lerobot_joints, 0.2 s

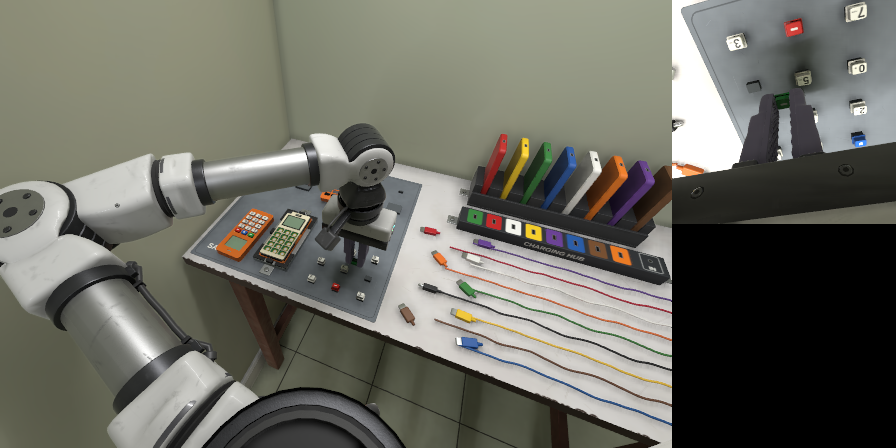R joints -43 100 82 130 77 90 129, 569 -139 50, -1 1 -100, 60 80 0, 11. Torso joints 525. Base. Camera 247 -20 513, 66 -17 -74, -25 -97 0
{"j1.pos": -43.4, "j2.pos": 100.1, "j3.pos": 82.4, "j4.pos": 130.4, "j5.pos": 77.0, "j6.pos": 89.6, "j7.pos": 129.2, "grip.pos": 10, "t1.pos": 524.6, "forward.pos": 0.0, "left.pos": 0.0, "turn_left.pos": 0.0}

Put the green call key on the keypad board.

{"j1.pos": -48.4, "j2.pos": 99.1, "j3.pos": 82.6, "j4.pos": 125.9, "j5.pos": 78.0, "j6.pos": 91.1, "j7.pos": 138.5, "grip.pos": 8, "t1.pos": 524.6, "forward.pos": 0.1, "left.pos": -0.1, "turn_left.pos": 0.0}
